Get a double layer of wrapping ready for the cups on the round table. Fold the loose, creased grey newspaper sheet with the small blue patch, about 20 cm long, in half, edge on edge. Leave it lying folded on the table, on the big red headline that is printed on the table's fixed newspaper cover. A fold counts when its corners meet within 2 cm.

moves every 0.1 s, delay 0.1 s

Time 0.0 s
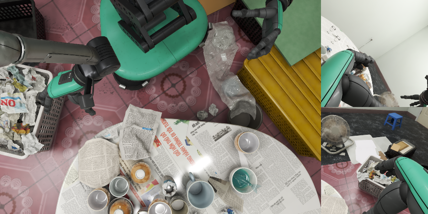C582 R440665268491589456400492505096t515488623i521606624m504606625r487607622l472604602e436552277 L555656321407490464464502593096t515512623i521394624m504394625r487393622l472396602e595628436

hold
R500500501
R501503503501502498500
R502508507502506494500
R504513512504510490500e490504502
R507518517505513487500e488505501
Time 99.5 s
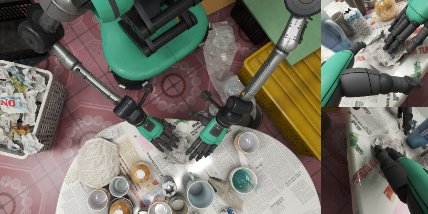C582 R496748263502600498581497441031t555604574i527644595m504655600r483644599l460623585e414673326 L538736260486599507547501588096t583492603i526359600m505349605r483357600l463383592e586635335

Ri500498503r499501496 L497510493e495520504
Rm501497503r500500497 L496517490e489530505
Rr499502494 L496520492e486531505
Ri500498502m501497504r500501497 L498516494e487525506
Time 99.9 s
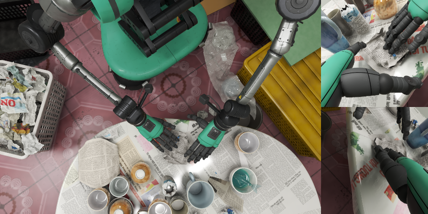C582 R496749263502600499581498441030t555604574i527643598m504654600r482644596l460623585e414673326 L536742256486599507548500588096t583492603i526359600m505349605r483357600l463383592e582645336

Rr500502500 L499514496e488520505
Ri500499500r500502500 L499513497e489517504
Rr500500502 L499512499e490515504
Rr500498503 L499509500e493511504
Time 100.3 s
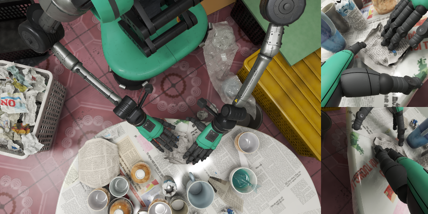C582 R496748263502600499581498441029t555604574i527642598m504654601r482647594l460623585e414673326 L536747255486599507548501588096t583492603i526359600m505348604r483357600l463383592e577652338

Ri499500500m501496505 L499505503500499500500e498506503
L498504505e503502502
Ri499501500 L497503506e504500502
Ri500501500m501496505 L497502507r501501501e504500501
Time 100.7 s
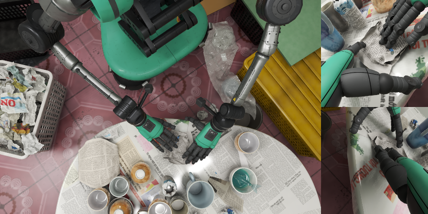C582 R496748263502600499581498441030t555604574i526643597m504654601r482645597l460623585e414673326 L535748256485599505546502589096t583492603i526359599m504346601r482356599l463383592e578654339

Rm501495505 L496502507r501502502e503500502
Ri501500500m500496504 L497502506
Rm500495504 L497502505r501503503
hold
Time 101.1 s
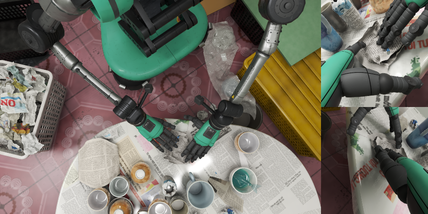C582 R496748263502600498581498441030t555604574i527643597m505654601r482645597l460623585e414673326 L534748258485599505546502589096t583492603i526359599m503346602r482357599l463383592e580654340

Lr502503504
Lr502504504
Rr500499500
L499500502r502501501
Rm499496505 L500496501r502502502
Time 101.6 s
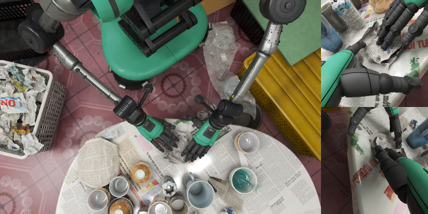C582 R496748263502600498581498442030t555604574i527644597m505653601r482645597l460623585e414673326 L534748258485599505546502589096t583492603i526359599m504347602r483357600l463383592e580653340

Rr500500501 L502489501
L504481502r501501501
R499500500 L507474504r499499499
R499494501 L510472506
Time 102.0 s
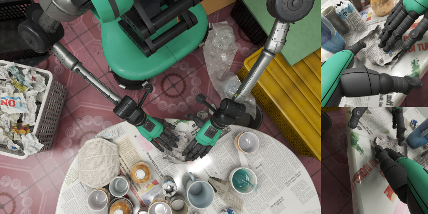C582 R496748263502600499581498442030t555604574i527644597m505653602r482645598l460623585e414673326 L536742259485599506547501588096t583492603i526359600m504349604r484359601l463383592e585647339

R499486501 L510474507r499499499
R497478502 L506484505
R496476502m500502498r500500499
R497485502m500504496
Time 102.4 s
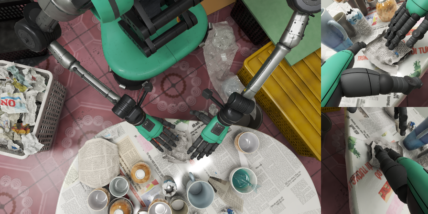C582 R495741264501600499581499441028t555604574i527644597m504650606r482644598l460623585e411670327 L538735261485599507547501588096t583492603i526359600m504349604r483358600l463383592e591640340

hold
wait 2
R500499500
Lm500505505
hold
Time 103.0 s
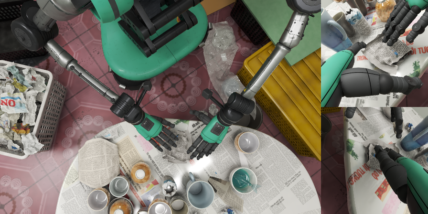C582 R495740264500600500581500441030t555604574i527644597m504653602r482645597l460623585e410670327 L538735261485599507547501588096t583492603i526359600m504349605r483358600l463383592e591640340

Lm500505505
Lm500506505
Lm500505505
Lm500504503
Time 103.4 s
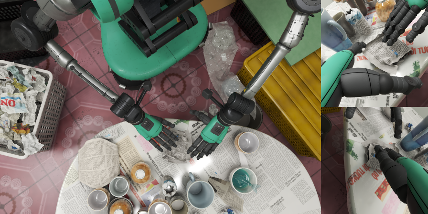C582 R495740264500600500581500441030t555604574i527644597m504653602r482645597l460623585e410670327 L538735261485599507547501588096t583492603i526359600m504357612r483358600l463383592e591640340

Lm500503502
Lm500501500
Lm500502501
Lm500502501
Lm500503502
hold
Lm500502501
R499505499 L500500498500501500500
R499513498 L499500493499502500500m500501501
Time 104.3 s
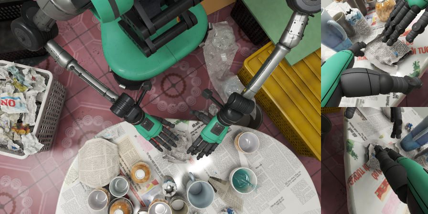C582 R495740264500600500581500441030t555604574i527644597m504653602r482645597l460623585e410670326 L538735261485599507547501588096t583492603i526359600m504364616r483358600l463383592e590641340

R499518499 L499502489499502500500m500502501
R500518500 L500504487498503500500
R500515500 L500506488498503500500m500501500
R500513500 L499507491t499501500m500501500
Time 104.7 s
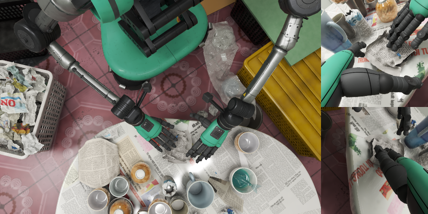C582 R495747263500600500581500441030t555604574i527644597m504653602r482645597l460623585e412672326 L538736256486599506550502586096t583492604i526359600m504366618r483358600l463383592e586646340

R500509500 L498506494t505500495
Lt502502499
Rr500500501 L500501499t502501500
Rm501496504 Lt502501499
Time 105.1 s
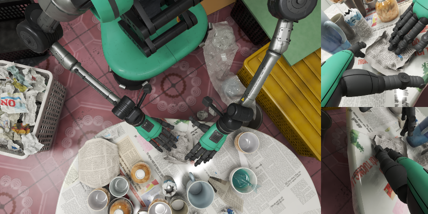C582 R495749263501600499581498442031t555604574i527644597m504656599r482645596l460623585e413672326 L538738254486599505551503586096t587493603i526359600m504367618r483358600l463383592e584649339

Rm501496505 Lt502501499
Ri499499500m501495505r500499502
Rm500495506 Lt501501499
Rm500494506 Lt504501496
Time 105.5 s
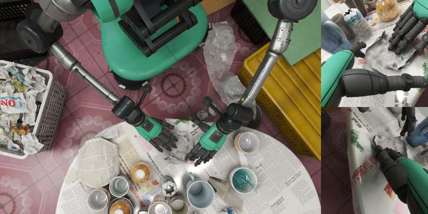C582 R495749263502600498581498441031t555604574i527643597m504656599r482646597l460623585e413672326 L538738254486599505551503586096t589495602i526359600m504367618r483358600l463383592e584649339

Rm500494507r501500500
Ri501501500r500501499 Lt501501498
Rm500494507 L500500499t502501498
Rm500493508r500500499 L501504499t502501498
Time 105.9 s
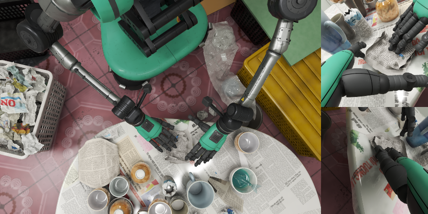C582 R495749263502600498581497441031t555604574i527644596m504655600r482646597l460623585e413672326 L538738254486599505551503586096t592496598i526359600m504367618r483358600l463383592e584649339

Rr500500499 L502509498t502501498
Rr500499500 L501511497t503501496
Rm500492508r500499501 L500510496
Rm500492509 L499509494t502501497
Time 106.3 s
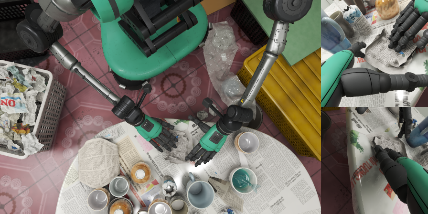C582 R495749263502600498581497441031t555604574i527644597m504655600r482645596l460623585e413672326 L538741253486599505551503586096t596496595i526359600m504367618r483358600l463383592e580652339

L499509494t500502499
L499510496t499501500e485512501
Rm500492509 L500510499e487512502
L498509502t498499501e493509503
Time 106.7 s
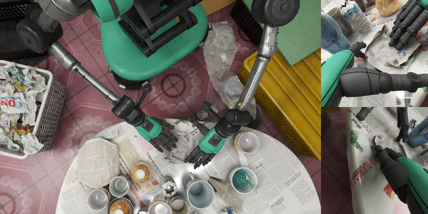C582 R495749263502600498581497442030t555604574i527644597m504654601r482645597l460623585e413672326 L538745251486599505551503586096t596498594i526359600m505366617r483358600l463383592e574657339

Rm501491509 L497507505t498498501m498503502e499505503
L495506507t498497502m496504503e503504503
L494505508t498496502m496505503e504502503
L494504508m499506504e504502502
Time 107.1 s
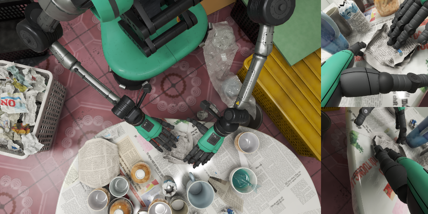C582 R495749263502600498581497442030t555604574i527644597m504653602r482645597l460623585e413672326 L536746252485599503550505586096t593495595i526359600m501361614r483358600l463383592e575658341

L494504508t499499501m503506504e503501502
L495503507t499501500m505506504e501501501
Lt499502500e499500500
Lm505506504
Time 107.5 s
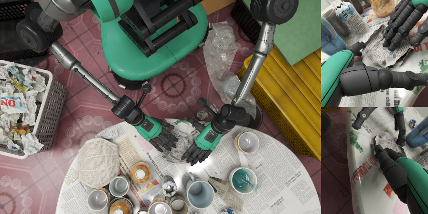C582 R495749263502600498581497441030t555604574i527644597m504653602r483645598l460623585e413672327 L535746254485599503550505586096t592494597i526359600m501360613r483358600l463383592e577659342

Lt499500500m505506504
Rr500501500 L499503502t499500501
Lt499499501m505506504
Lt499499501
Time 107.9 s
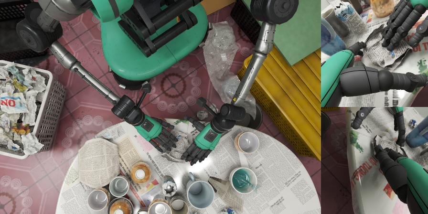C582 R495749263502600498581497441030t555604574i527644597m504653602r482646597l460623585e413672327 L535746254485599503550505586096t591495597i526359600m504361613r483358600l463383592e577659342

L500501502t499499501m504505504
L500495501t499499501m502505503e503498500
R498503501 L503488501502502499500t499499501m500504503e508497501
R498499501r499500499 L507480500502503499500m498504503e514493502
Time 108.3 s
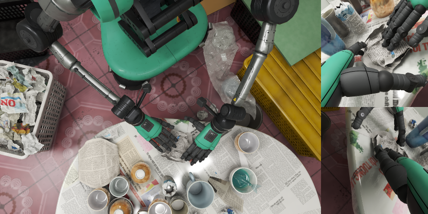C582 R495749263503600498581496441030t555604574i527644597m505653602r482646597l460623585e413672327 L535745254485599504550504586096t589493598i526359600m507364615r483358600l463383592e579658343

R498493501r499500499 L512475503501505499500t499500501m498503502
R497486501m500493507r500500499 L517474509500506500500m498502502
R494479500m499496504r500499500 L521476514500507500500t499500501
R486472499502501500500m499504497r501499500 L521483517501506500500
